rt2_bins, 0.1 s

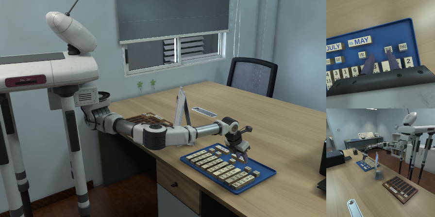R 875 -261 825, 45 12 -89, 26 -97 0, 35. Base. Camera 64 -1351 1558, 33 88 -34, 93 -36 -3

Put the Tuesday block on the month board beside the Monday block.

0 132 124 123 128 128 128 174 128 128 128
